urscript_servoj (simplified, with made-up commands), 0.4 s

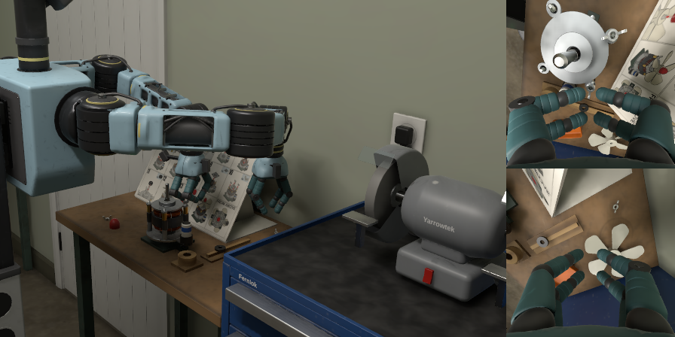R joints 90 49 -99 91 90 -81 67, 516 -246 122, 0 0 -100, 91 -42 0, 18, tips 19 -17 131, 19 17 131, -19 17 131, -19 -17 131. L joints 91 -1 -102 85 92 -78 -73, 394 -95 112, 0 0 -100, 93 35 0, 11, tips 19 14 109, 19 -14 109, -19 -12 108, -19 12 108. Torso joints 727. Base. Camera -509 -1252 705, 66 68 -32, 73 -68 3
right: servoj([1.5783, 0.8545, -1.7334, 1.5879, 1.5710, -1.4135, 1.1643])
right: rq_move(215)
right: set_thumb([0.019, -0.017, 0.131])
right: set_index([0.019, 0.017, 0.131])
right: set_middle([-0.019, 0.017, 0.131])
right: set_ring([-0.019, -0.017, 0.131])
left: servoj([1.5949, -0.0258, -1.7820, 1.4869, 1.6106, -1.3607, -1.2726])
left: rq_move(230)
left: set_thumb([0.019, 0.014, 0.109])
left: set_index([0.019, -0.014, 0.109])
left: set_middle([-0.019, -0.012, 0.108])
left: set_ring([-0.019, 0.012, 0.108])
set_torso([0.727])
set_base([0.000, 0.000, 0.0000])

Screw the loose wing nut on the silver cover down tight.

right: rq_move(214)
right: set_index([0.019, 0.016, 0.131])
right: set_ring([-0.019, -0.017, 0.132])
left: servoj([1.5980, -0.0158, -1.7678, 1.4781, 1.6159, -1.3769, -0.8777])
left: rq_move(228)
left: set_middle([-0.019, -0.014, 0.109])
left: set_ring([-0.019, 0.013, 0.109])
set_base([0.000, 0.000, -0.0001])
